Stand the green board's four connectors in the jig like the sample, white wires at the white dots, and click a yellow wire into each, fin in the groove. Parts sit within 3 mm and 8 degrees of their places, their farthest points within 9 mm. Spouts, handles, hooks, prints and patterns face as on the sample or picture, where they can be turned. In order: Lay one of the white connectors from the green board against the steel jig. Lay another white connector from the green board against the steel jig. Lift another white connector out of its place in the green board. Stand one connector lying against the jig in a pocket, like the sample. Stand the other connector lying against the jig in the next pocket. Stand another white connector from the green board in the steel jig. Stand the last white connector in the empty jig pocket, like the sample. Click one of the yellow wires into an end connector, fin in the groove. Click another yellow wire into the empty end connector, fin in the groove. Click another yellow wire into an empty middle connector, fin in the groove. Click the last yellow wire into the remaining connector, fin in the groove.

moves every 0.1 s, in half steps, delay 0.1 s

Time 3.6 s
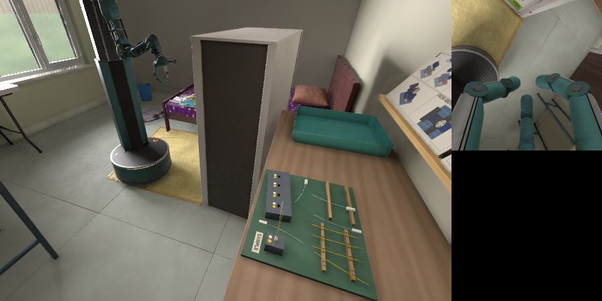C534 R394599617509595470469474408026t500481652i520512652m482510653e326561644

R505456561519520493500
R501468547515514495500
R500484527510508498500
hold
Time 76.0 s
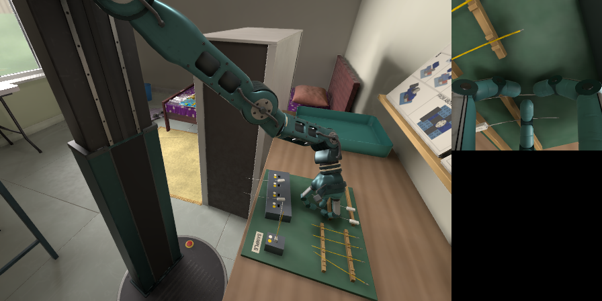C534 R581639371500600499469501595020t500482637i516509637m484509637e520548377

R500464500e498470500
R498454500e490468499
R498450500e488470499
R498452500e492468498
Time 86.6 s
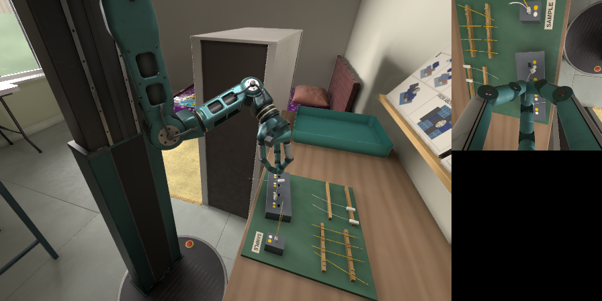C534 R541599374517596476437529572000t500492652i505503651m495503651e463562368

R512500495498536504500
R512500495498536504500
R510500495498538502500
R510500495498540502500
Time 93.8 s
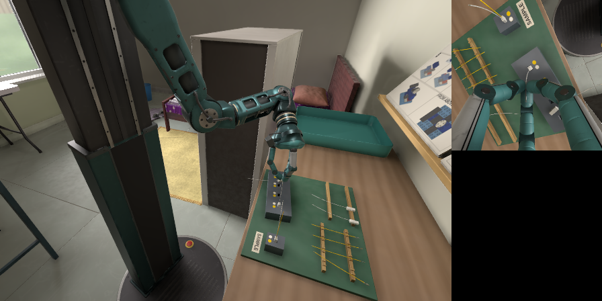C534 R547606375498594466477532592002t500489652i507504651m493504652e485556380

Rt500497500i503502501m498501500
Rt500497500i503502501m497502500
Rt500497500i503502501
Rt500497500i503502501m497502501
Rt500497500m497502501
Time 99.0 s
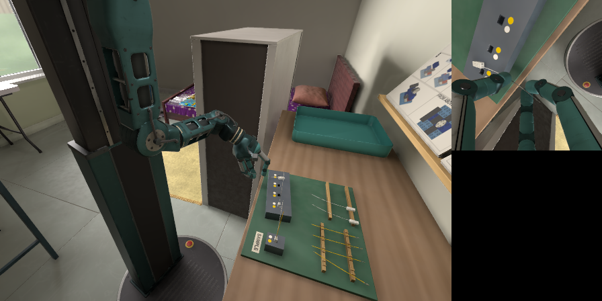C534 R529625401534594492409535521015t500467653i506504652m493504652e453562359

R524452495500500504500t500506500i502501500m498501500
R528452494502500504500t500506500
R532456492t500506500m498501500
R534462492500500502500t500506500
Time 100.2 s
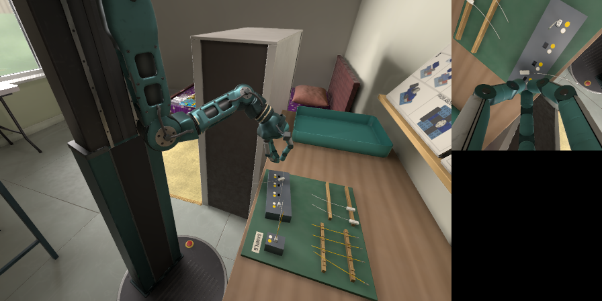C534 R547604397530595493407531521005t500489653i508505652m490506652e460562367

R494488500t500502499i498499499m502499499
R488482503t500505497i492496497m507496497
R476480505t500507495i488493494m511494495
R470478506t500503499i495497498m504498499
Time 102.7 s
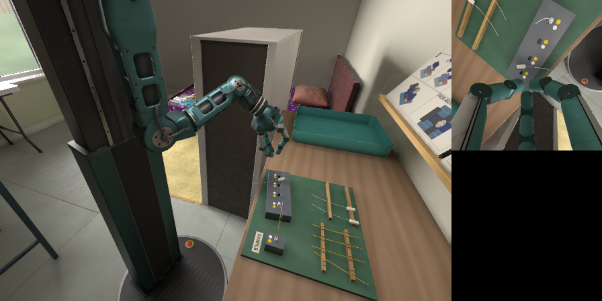C534 R542599398530595493407531521011t500486651i511507652m488507652e458562365

Rt500497500
Rt500497499
Rt500496500
R498506498500498500500t500480502
R486530497500490498500t500479502
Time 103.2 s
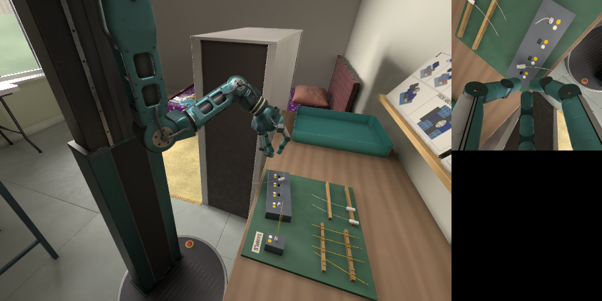C534 R542599398530595493407531521013t500482651i512507652m488507652e458562365

R472556494500480496500t500479501
R459576490500472494500t500484500
R455584489500470494500t500490500
R459576488500472496500
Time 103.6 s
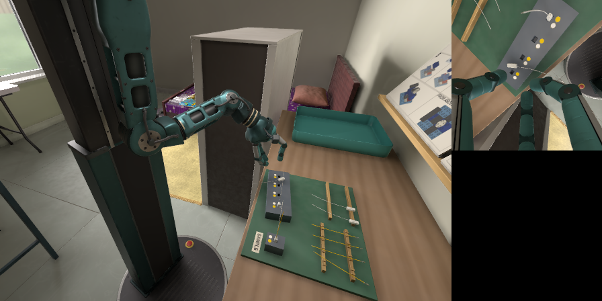C534 R537609397533594497406533508030t500457653i512507652m488507652e450562359

R467558492502478496500
R484532497502488498500
R496510500
R500502500
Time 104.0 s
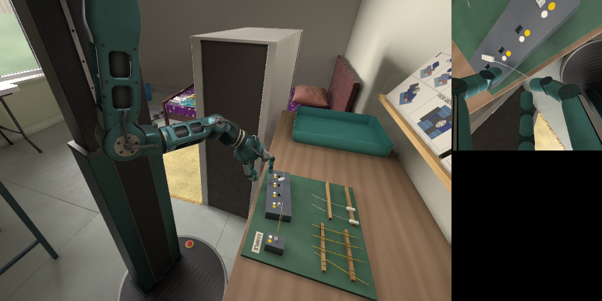C534 R530622396536593502407536494034t500452653i512507652m488507652e443560353

hold
R500504500
R500524500
R500546500500498498500
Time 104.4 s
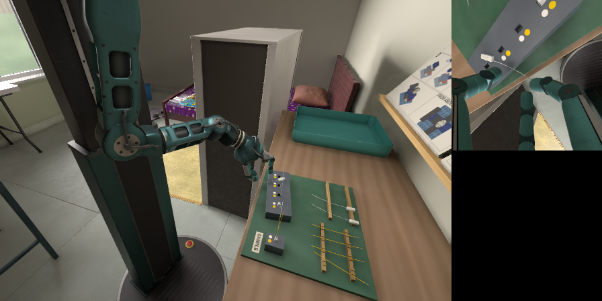C534 R530623396536593503407536494034t500452653i512507652m488507652e442560353

R500544500
R500530500
R500514500
R500504500
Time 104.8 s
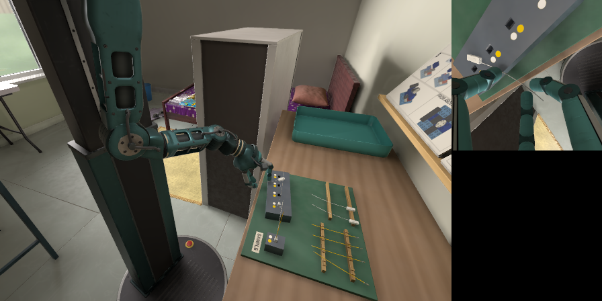C534 R530631396536593503407536493034t500452653i512507652m488507652e444561354

hold
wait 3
R502500500
hold
hold
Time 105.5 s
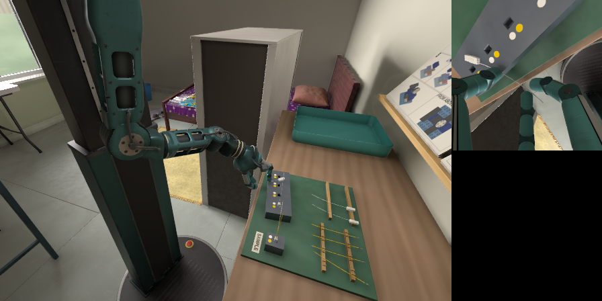C534 R530631396536593503407536493034t500452653i512507652m488507652e444561354

hold
R500500500498500502500t500505500i496498500m504498500
R498500500
Rt500505500i496498500m504497500
Rt500505500i496497500m505497500
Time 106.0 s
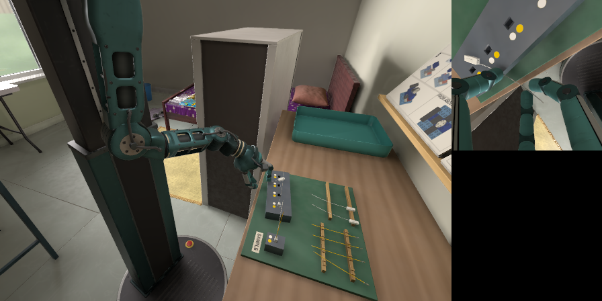C534 R530631396536593502407536492028t500455653i510506653m490506653e445561355

Rt500505500i496498500
R500498500t500506500i498499500m502499500
R500486500t500506499i500500499m500500499
R500472500500500502500t500506500
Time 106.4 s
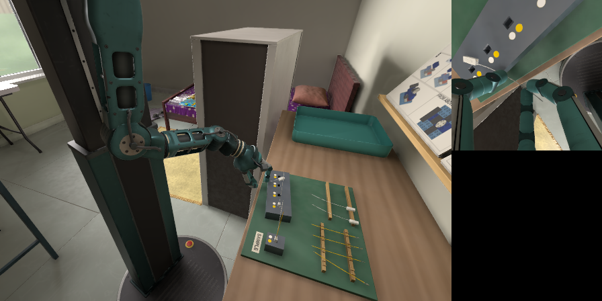C534 R530631396535593502407536492020t500461653i507504653m493504653e444561354

R502466502t500505500
R506464502500500502500t500505500
R512456501500500502500t500505500
R520450501500500504500t500505500
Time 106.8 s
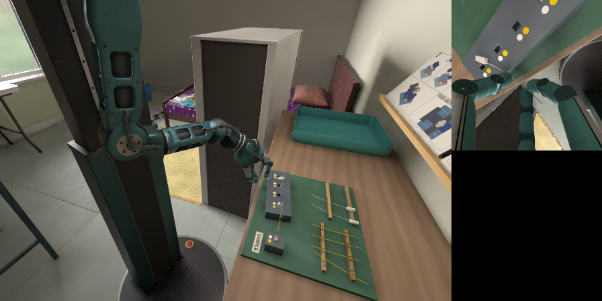C534 R530625396534594502406534492017t500468653i508505652m492504653e443561354

R528448502t500505500
R534448504498500504500t500505500
R536456502t500505500
R538464502500500502500t500505500
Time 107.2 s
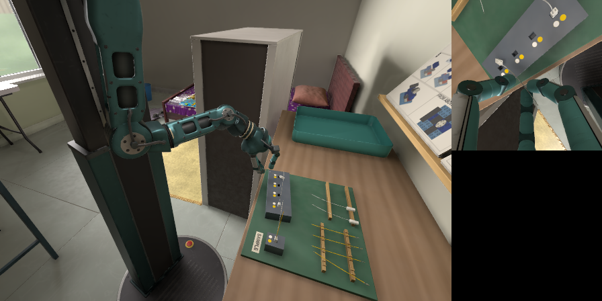C534 R536614396532595502406532492012t500474652i508505652m493504652e446561357

R538470504t500505500
R538474504t500505500
R538478502t500505500
R534484502t500505500
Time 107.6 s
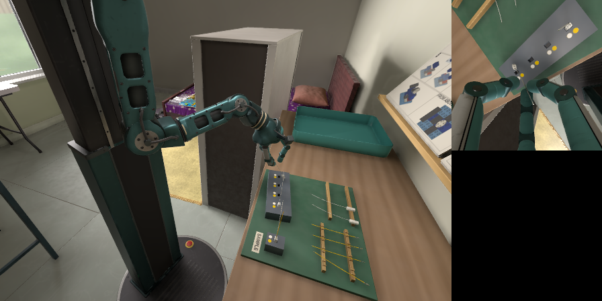C534 R544607397531595502405531492008t500480652i508505652m493504652e452562362

R522490503t500505500
R510496501t500505500
R502498500t500505500
R498494500t500505500
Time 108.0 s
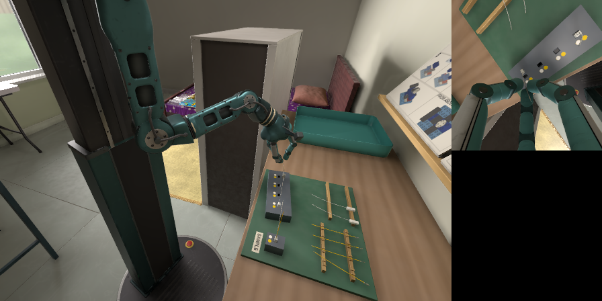C534 R549604398531595502405531492004t500486653i508505652m493504652e457562364

R494488498t500505500
R488482499t500505500
R478478499t500502500m501499500
R470478498t500503498i495497497m505497497
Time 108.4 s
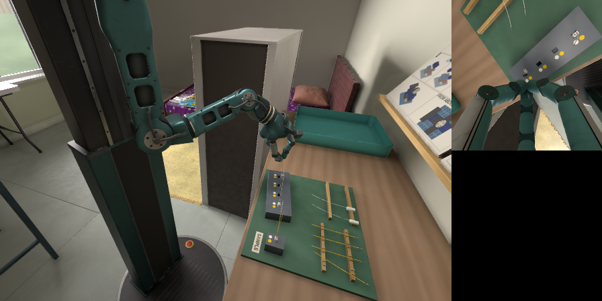C534 R548602397531595502405531492000t500492653i508505652m493504652e456562364

R478486497t500506496i491495495m510494494
Ri490494494
R500500500500500502500i491495495
hold
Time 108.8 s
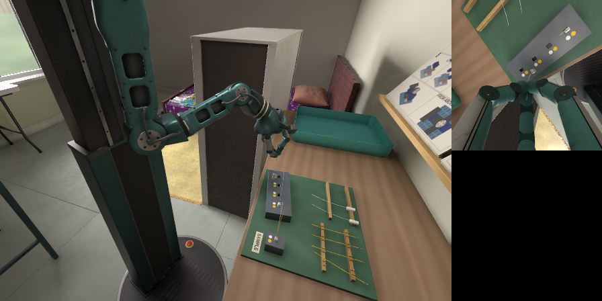C534 R544599397531595502405531492000t500493652i507504652m494503651e453562362

hold
R504500498496518502500
R508500494492534502500
R512498493492540502500
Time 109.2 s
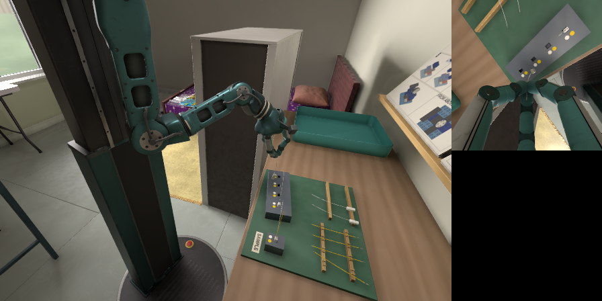C534 R544599397530596500405530497000t500493652i506504651m494503651e455562363

R512500493492540504500
R512500493492540504500
R512500491490540505500
R512500491490540505500
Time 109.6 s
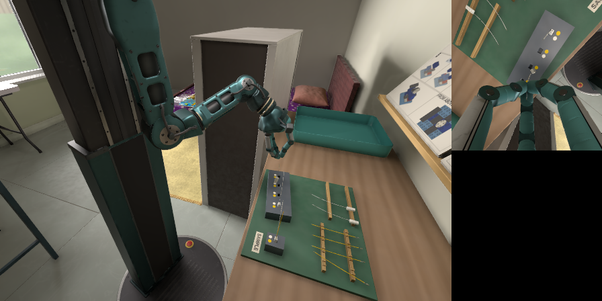C534 R546599395525596486407528524000t500493652i506504651m494503651e463562369

R512500491492540504500
R512500491492540504500
R512500491492540504500
R512500491492540504500
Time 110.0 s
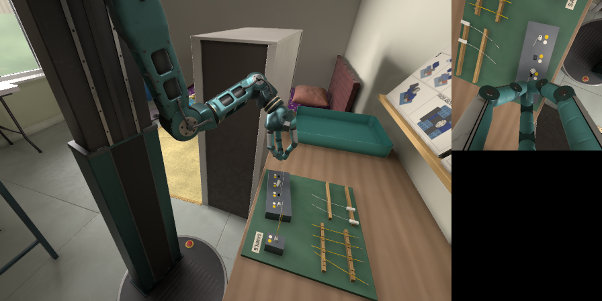C534 R548599392516595474417527549000t500493652i506504651m494503651e473560377

R512500491492540504500
R512500491492540504500
R512500491492540504500
R514500491490538505500
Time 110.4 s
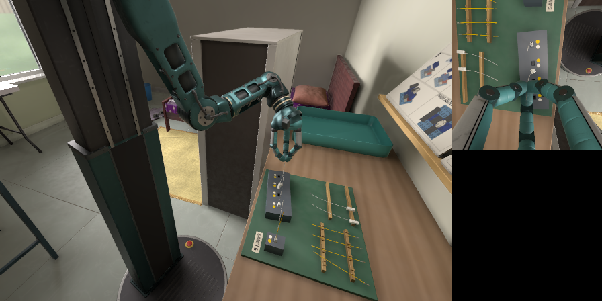C534 R551599390504594465435528570000t500493652i506504651m494503651e484556384

R512500491492538504500
R510500491492540504500
R510502493492538504500
R510510493494526502500
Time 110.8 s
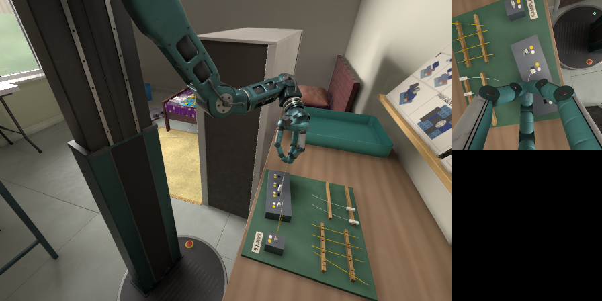C534 R553599388489591461457532585000t500493652i506504651m494503651e496549390

R508516494498514502500
R504512496500506502500
R500504498500502500500
hold
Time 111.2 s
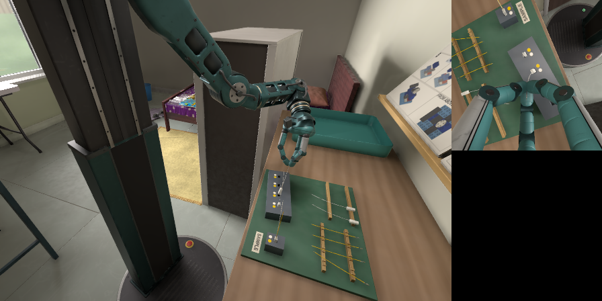C534 R554601387482590460468533589000t500493652i506504651m494503651e503544392

Ri492494495m507495495
Ri492494495m507495495
R502504502i492494496m507495496
R502508502i492494495m507495496
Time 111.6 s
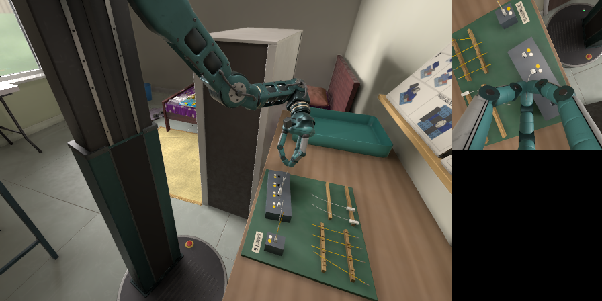C534 R554601387482590460469533589000t500493652i506504651m495503651e503544392

R500510502i492494495m507495496
R500508500i492494495m508494496
R500504500i493494495m508494495
Ri493494495m508494495
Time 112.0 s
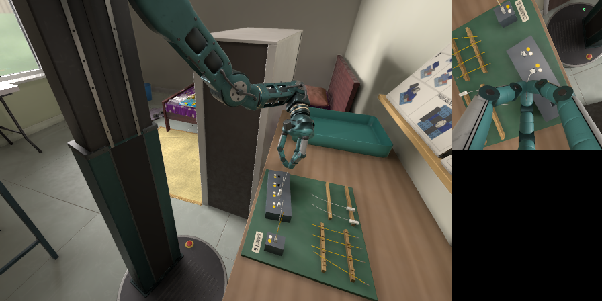C534 R554603387482590460468533589000t500493652i506504652m494503652e503543393

Ri493494495m507494495
Ri493494495m507494495
Ri493494495m507494495
R498504500i493493495m507494495
R494506500i492493495m507494495
R492504500i492493495m507494496
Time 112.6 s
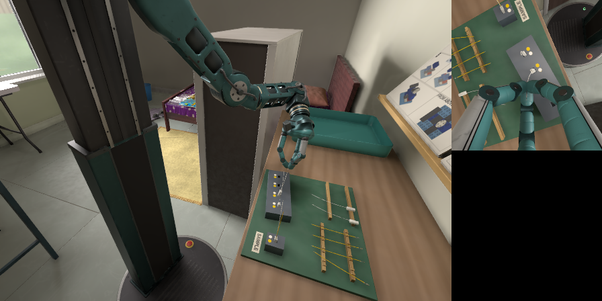C534 R554604387482590460468533589000t500493652i506504652m495503652e504543393

R490502501i493493495m507494496
R488504501i493493495m507494496
R488504501i493493495m507494495
R488504501i493493495m507494495
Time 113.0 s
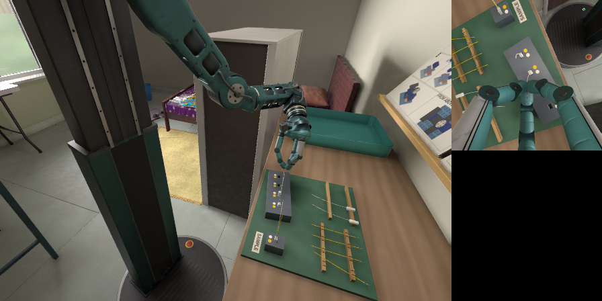C534 R552605387482590460468533589000t500493652i506504652m495503652e502545392

R490506501i493493495m507494495
R494508500i493493495m507494495
R496504500i493493495m506494495
R498502500i493493495m506494496
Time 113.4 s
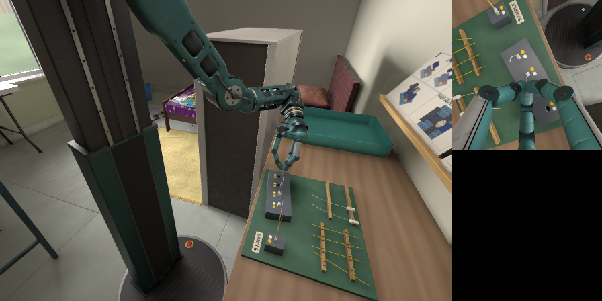C534 R550606388482590460469533589000t500493652i506504652m495503652e500546392

Ri493492495m506495496
Ri493492495m506495496
Rt500497500i502501500m498501500
hold
Rt500498499i502501500m498501500
Rt500498499i502501500m498501500
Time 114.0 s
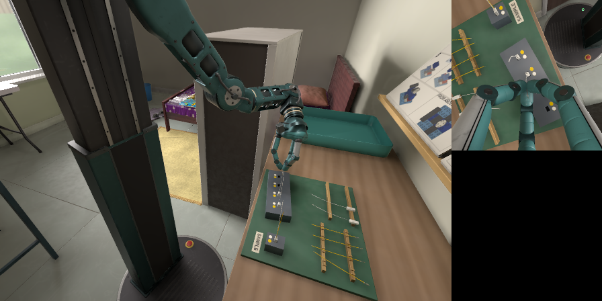C534 R550606388482590460468533589000t500491652i508504652m494504651e500546392

Rt500497499i502501500m497502500
Ri502501500m497502501
Rt500496501i503502501m497502501
Rt500495501m497502501
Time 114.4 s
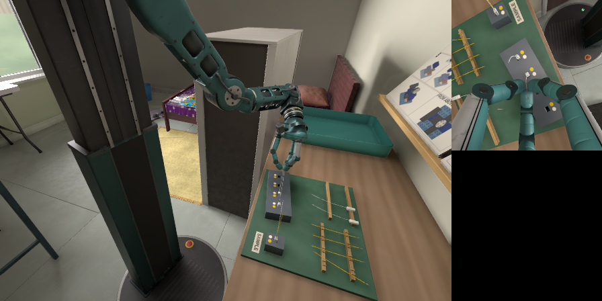C534 R550606388482590460468533589006t500488651i510506652m491505652e500546392

Rt500495501
Rt500495501
Rt500494501
Rt500494501
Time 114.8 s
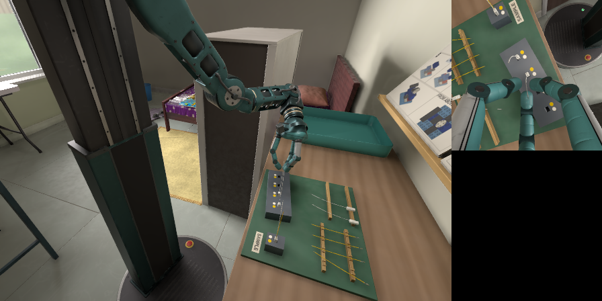C534 R550606388482590460468533589013t500482652i512507653m488507653e500546392

Rt500494501
R502494502500498500500t500478502
R505472512502490504500t500478501
R513450519504482506500t500479500
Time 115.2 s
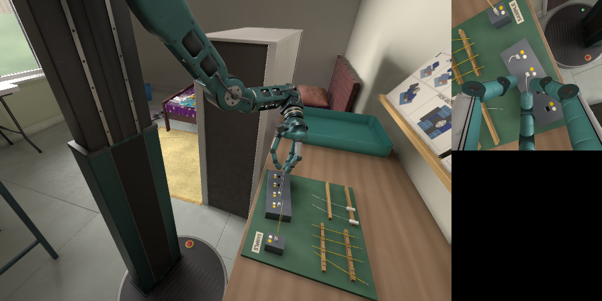C534 R550606388483590460468533589020t500472654i512507653m488507653e500546392

R529442508506474502500t500479498
R543452489510468495500
R552488471512468491500
R556528459511470487500
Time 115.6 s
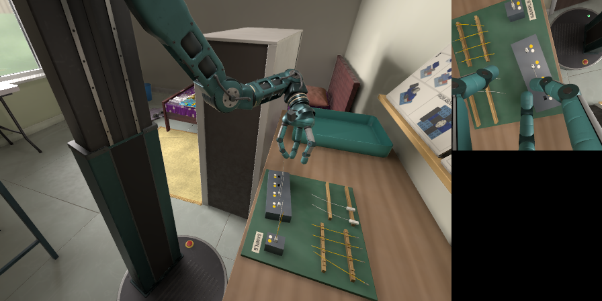C534 R556595389489592462452529583039t500444653i512507653m488507653e498547390

R554558459511474485500
R550572463509476485500
R548576465509476485500
R546576465511476485500
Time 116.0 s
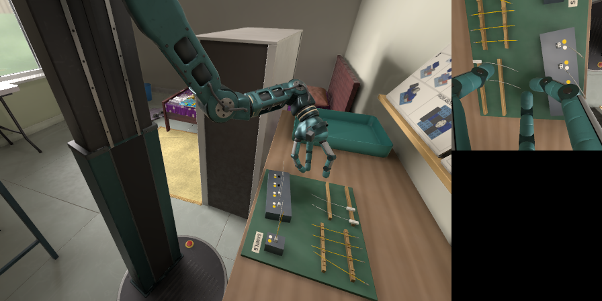C534 R568605381505595469438528574041t500441653i512507653m488507653e495551383

R544576465511478487500
R544572467509478487500
R538560472507482488500
R527546478508486492500
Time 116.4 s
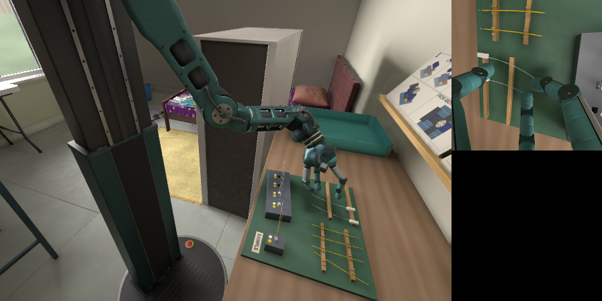C534 R578621374518596477429528564041t500441653i512507653m488507653e496552378

R513526489
hold
R500502500500500498500
hold
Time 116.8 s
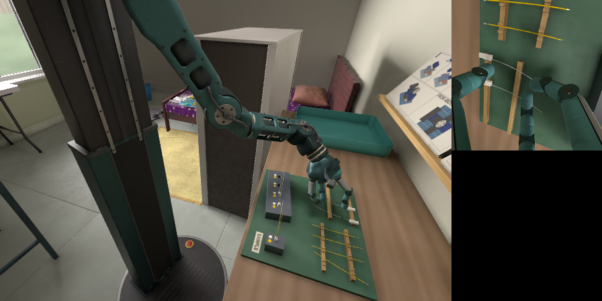C534 R582627371522596481426529561041t500441653i512507653m488507653e498551376

hold
R498518500
R498536500500502500500
R498538500
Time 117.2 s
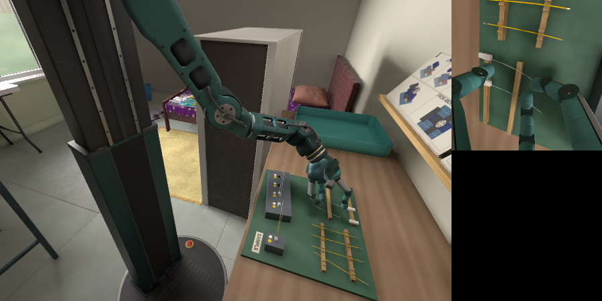C534 R582629371523596481426530560041t500441653i512507653m488507653e498551376

R500530500
R500522500
R500516500
hold
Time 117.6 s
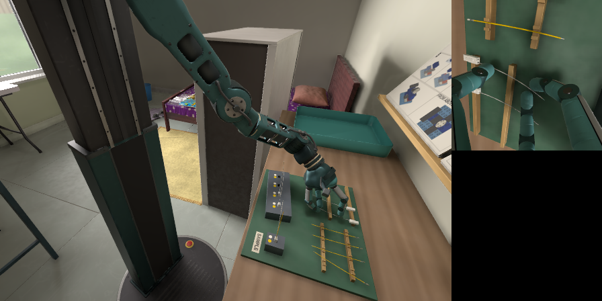C534 R582635371523596481427530561041t500441653i512507653m488507653e504547378

hold
hold
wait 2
R500502500t500504500i497498500m503498500
R500502500500502502500t500506500i495497500m505497500
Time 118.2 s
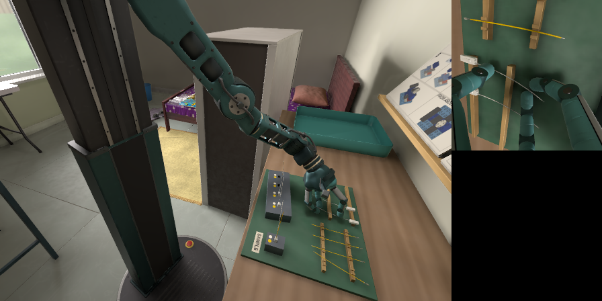C534 R582636371523596481427530561041t500441653i512507653m488507653e506546379

hold
R500500500500500500500t500505500i495497500m505497500
Rt500505500i495497500m504497500
Rt500505500
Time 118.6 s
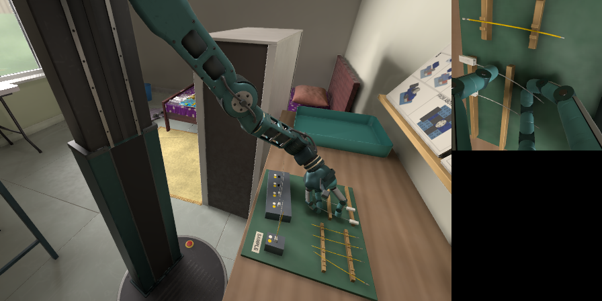C534 R582637371522596481427529562030t500447653i507504653m493504653e507545379

R500496500t500505500
R500492500t500505500i500500499
R498490502t500505500
R496486502t500505500
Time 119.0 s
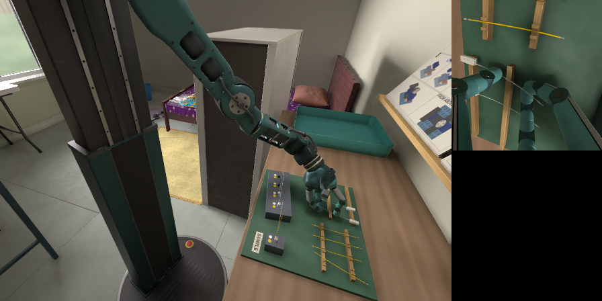C534 R582636371522596481427529562021t500452653i504502653m496502653e506546378

R496480502t500505500
R496476502t500505500i498499500
R496472502t500505500
R496470502t500505500
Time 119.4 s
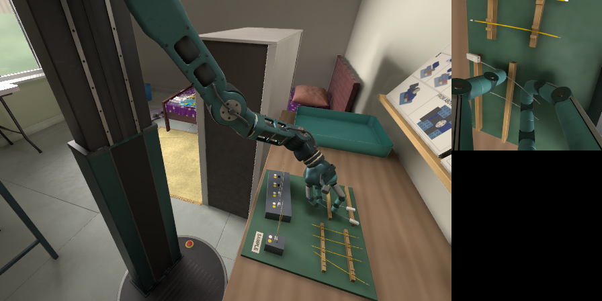C534 R581632372522596481427529562019t500459653i505503653m495503653e500550377

R498474502t500505500
R502476500t500505500i499499499
R504478496t500506500i500500499m500500499
R508478494t500506500i500500499m500500499
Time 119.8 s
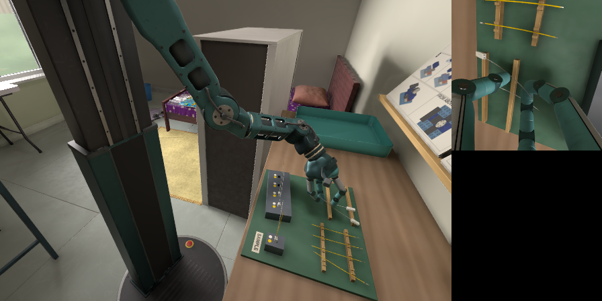C534 R581626372522596481427529562015t500465653i505503653m495503654e496552376

R511476489t500506500i501500499
R515474487500500498500t500506500m500500499
R517472487t500506500
R517470485t500506500
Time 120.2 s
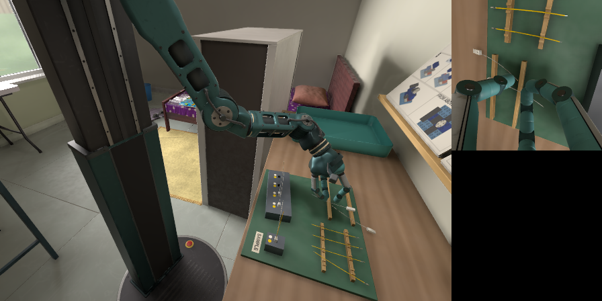C534 R583621370523596481427529562012t500472653i507504653m494504653e496552375

R523470483498500500500t500506500
R525472478t500506500
R527474476t500506500
R529478474500500498500t500506500
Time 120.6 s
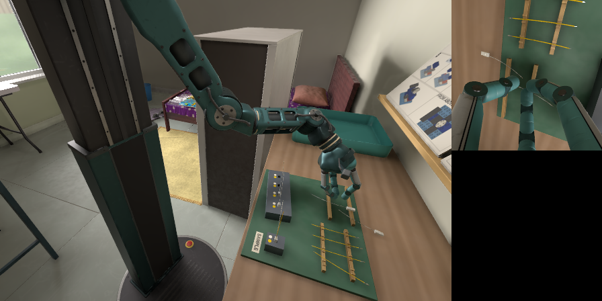C534 R587615367523595480427530561009t500479653i507504653m493504653e499551374

R529482476t500506500i501501500
R523486481t500506500m499501500
R513490489t500506500
R504494498t500506500
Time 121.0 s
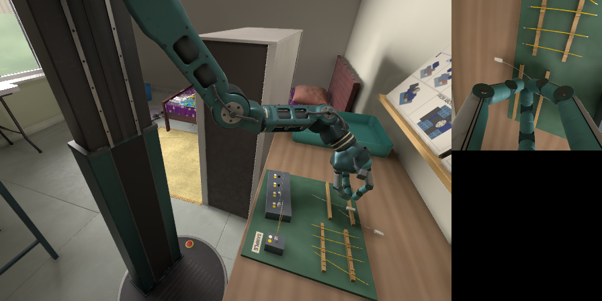C534 R594610361523595480427531561004t500487653i508505653m493504653e503548372

R496488504t500506500
R488480509t500502499i498499499m502499499
R481478515t500505497i493496496m507496496
R477478519i493496497m507496497
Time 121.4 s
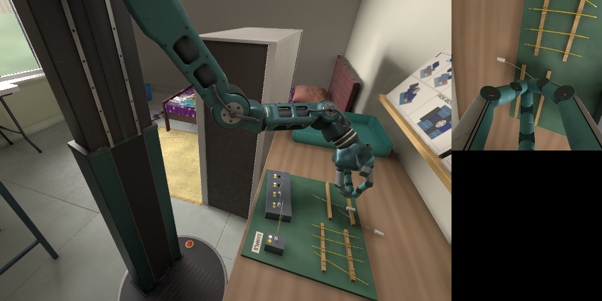C534 R594608361524595480427531561002t500492653i509505653m491505653e502549372

R485486513t500504498i495497497m505497497
R494496504
hold
hold
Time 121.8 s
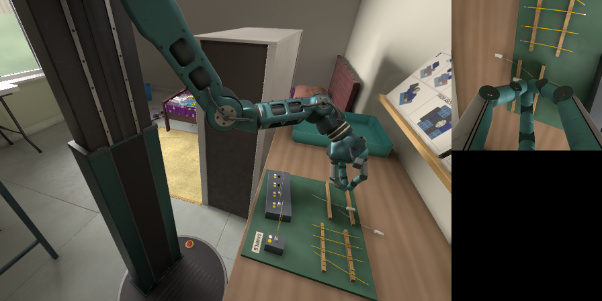C534 R590605364524595480427531561000t500493652i507504652m493504652e499551373

hold
hold
hold
hold
